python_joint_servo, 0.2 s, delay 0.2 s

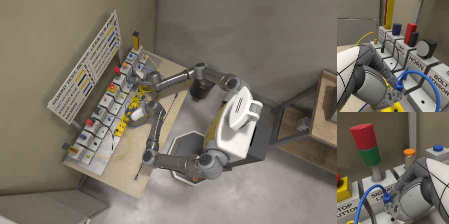R joints 34 35 -50 89 1 -52 120, 766 -171 150, 44 52 -73, 78 -63 2, 1, tips 16 38 134, 18 62 135, 7 48 68, -11 47 60. L joints 45 18 -73 91 -5 -107 163, 671 54 153, 67 -12 -73, -23 -97 -4, 1, tips 17 -38 134, 17 -63 135, 7 -49 68, -12 -47 60. Torso joints 871. Base. Camera 341 439 1580, 4 -34 -94, -91 -40 10
right.servo_j([0.595, 0.612, -0.876, 1.551, 0.013, -0.902, 2.096])
right.gripper.move(0.001)
right.move_thumb(0.016, 0.038, 0.134)
right.move_index(0.018, 0.062, 0.135)
right.move_middle(0.007, 0.048, 0.068)
right.move_ring(-0.011, 0.047, 0.060)
left.servo_j([0.789, 0.310, -1.275, 1.584, -0.084, -1.867, 2.849])
left.gripper.move(0.001)
left.move_thumb(0.017, -0.038, 0.134)
left.move_index(0.017, -0.063, 0.135)
left.move_middle(0.007, -0.049, 0.068)
left.move_ring(-0.012, -0.047, 0.060)
torso.move(0.871)
base.move(0.000, 0.000, 0.000)

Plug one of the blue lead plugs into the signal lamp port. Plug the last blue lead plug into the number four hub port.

right.servo_j([0.559, 0.508, -0.860, 1.315, -0.121, -0.709, 2.167])
right.gripper.move(0.000)
right.move_thumb(0.020, 0.069, 0.120)
right.move_index(0.023, 0.030, 0.118)
right.move_middle(0.007, 0.048, 0.067)
left.servo_j([0.661, 0.201, -1.172, 1.335, -0.278, -1.656, 2.835])
left.gripper.move(0.000)
left.move_thumb(0.020, -0.069, 0.119)
left.move_index(0.023, -0.032, 0.120)
